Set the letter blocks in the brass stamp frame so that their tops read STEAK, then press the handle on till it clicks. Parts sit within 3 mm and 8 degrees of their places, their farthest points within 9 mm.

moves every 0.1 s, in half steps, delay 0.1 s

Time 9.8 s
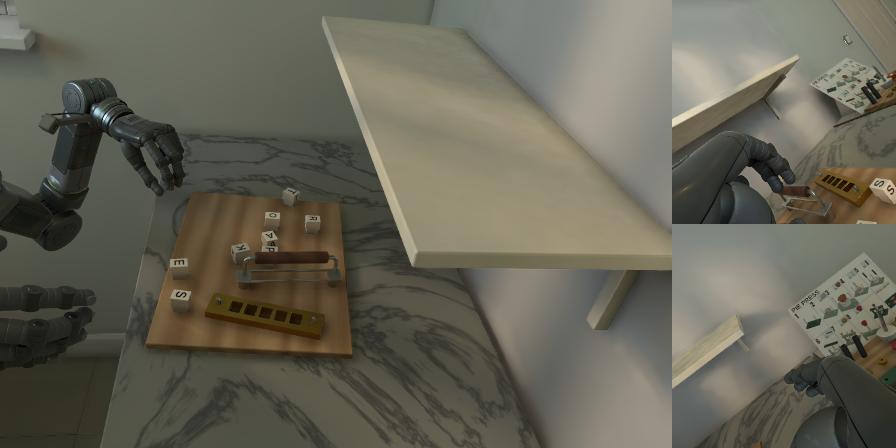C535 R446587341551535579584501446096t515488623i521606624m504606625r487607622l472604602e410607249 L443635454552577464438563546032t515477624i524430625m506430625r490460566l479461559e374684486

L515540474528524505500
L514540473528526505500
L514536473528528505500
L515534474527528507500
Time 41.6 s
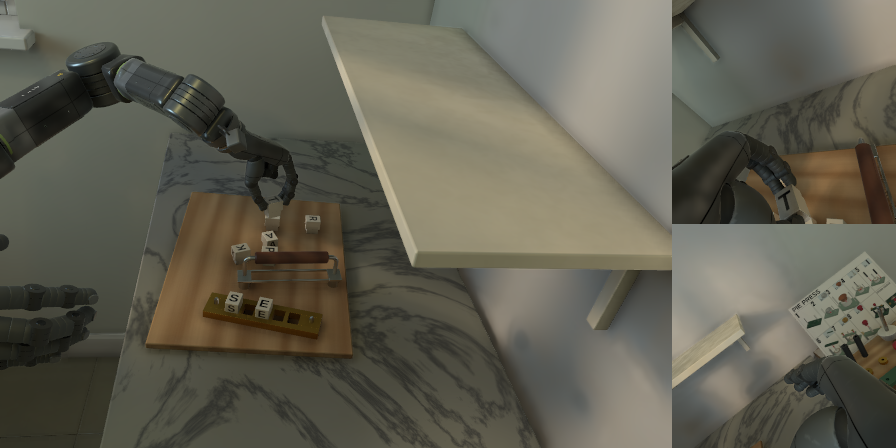C535 R446587342550535579584501446096t515488623i521606624m504606625r487607622l472604602e410607249 L489638456516599497419511442024t515473624i523434625m506434626r490457556l478458551e404607500

L491498440497462501500
L489496439497462501500
L489498439497462501500e555468438
L491498440497462501500e547454433
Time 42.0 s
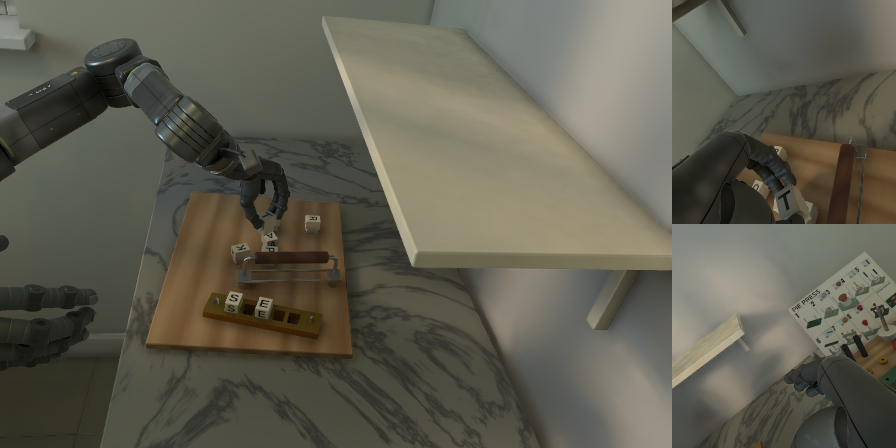C535 R446587342550535579584502446096t515488623i521606624m504606625r487607622l472604602e410607249 L487638443516599500439510421024t515473624i523434625m506434625r490457556l478458551e417601489

L491500443498462499500e539450430
L489508442498462499500e538452421
L491530440497462501500e537462419
L492548441496462499500e537472416
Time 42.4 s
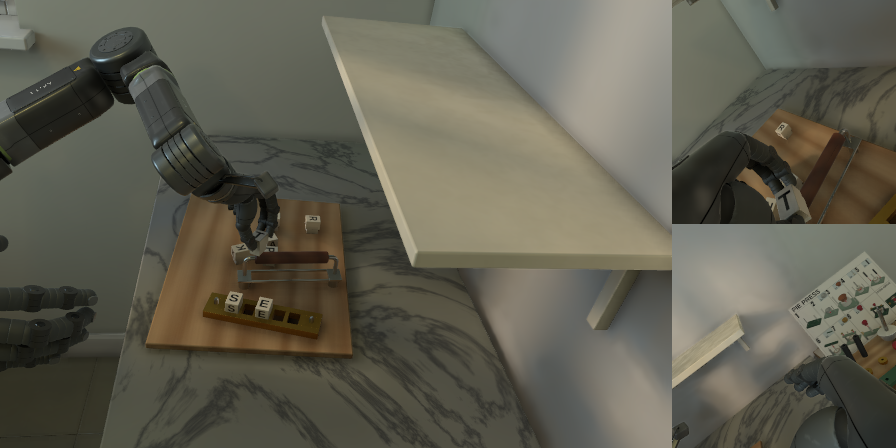C535 R446587341550535579584502446096t515488623i521606624m504606625r487607622l472604602e410607249 L485640430516599504464509407024t515473624i523434625m506434625r490457556l478458551e426591474

L492560448497466498500e530478421
L491564460498472499500e526486428
L494554474498482499500e518494449
L496540488498490499500t500479494e512502472
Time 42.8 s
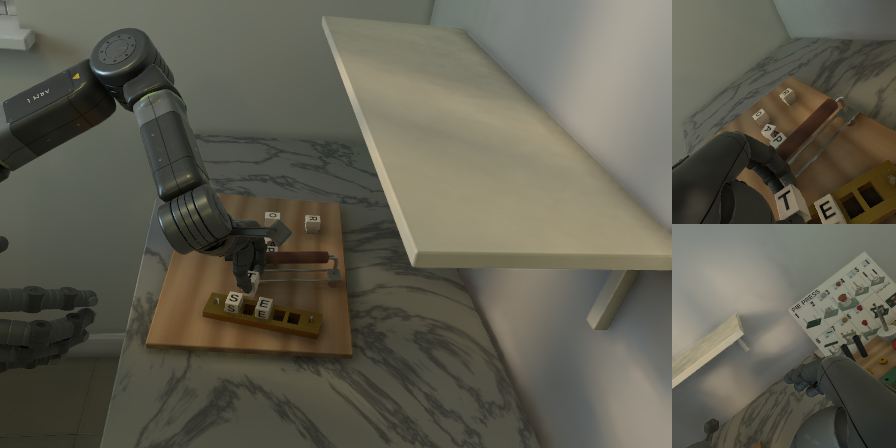C535 R446587341550534579584502446096t515488623i521606624m504606625r487607622l472604602e410607249 L484653420515599506486508401024t515473624i523434625m506434625r490457556l478458551e432586457

L497518498
hold
L499498502
hold
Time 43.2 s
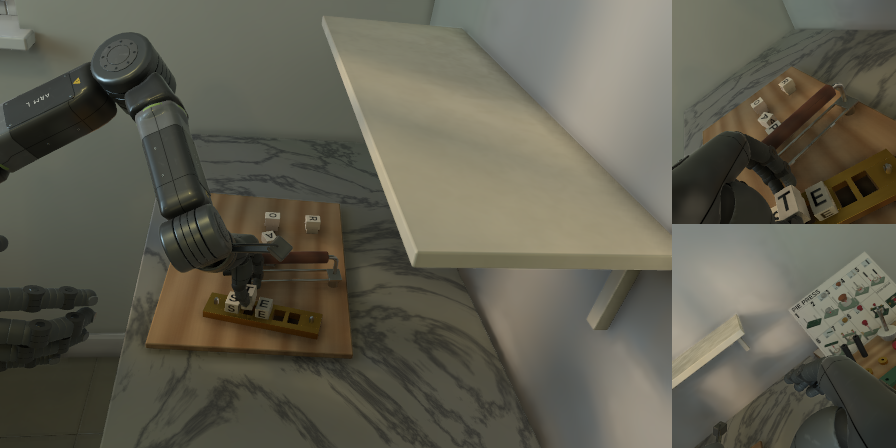C535 R446587341550534579584502446096t515488623i521606624m504606625r487607622l472604602e410606249 L484657419516599506489508401024t514473624i523434625m506434626r490457556l478458551e434586453

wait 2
L498498503
L498498506
hold
L498498503
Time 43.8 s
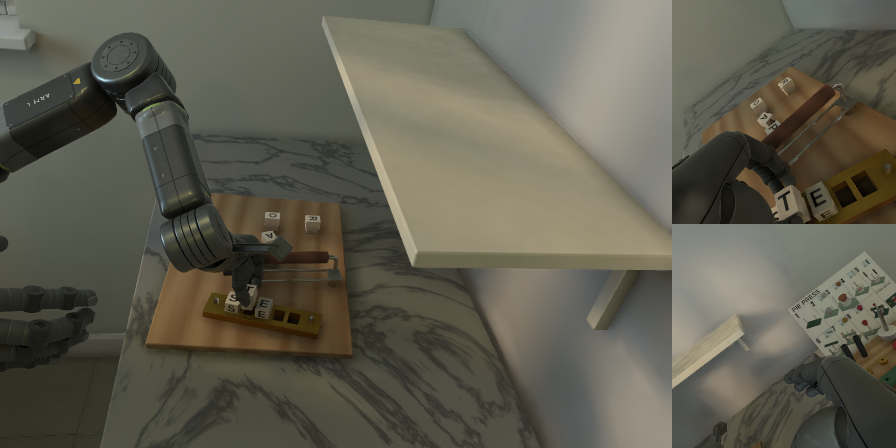C535 R446587341550534579584502446096t515488623i521606624m504606625r487607622l472604602e410607249 L484657419516599506489508401024t514473624i523434625m506434626r490457556l478458551e434586454

hold
hold
L499500502
L499506502497502501500
L499510502494504501500
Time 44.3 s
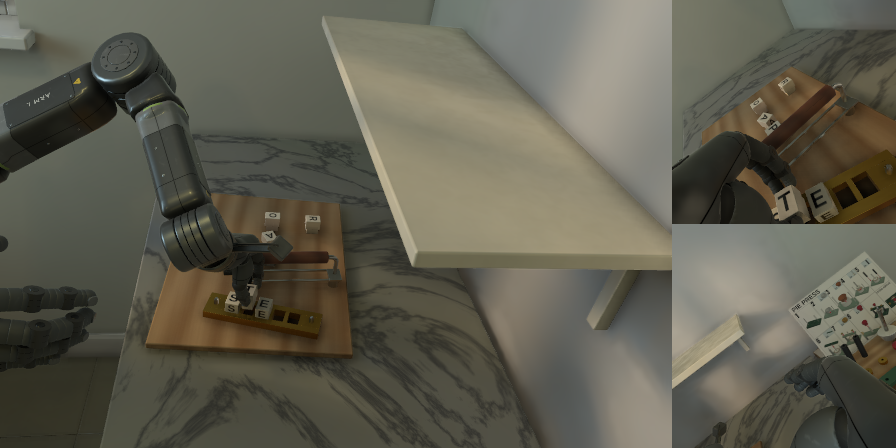C535 R446587341550534579584502446096t515488623i521606624m504606625r487607622l472604602e410607249 L484657420516599506489507401024t514473624i523434625m506434626r490457556l478458551e434586454

L499508502t503479494i499509498
L498506503
L498504503
L497502505
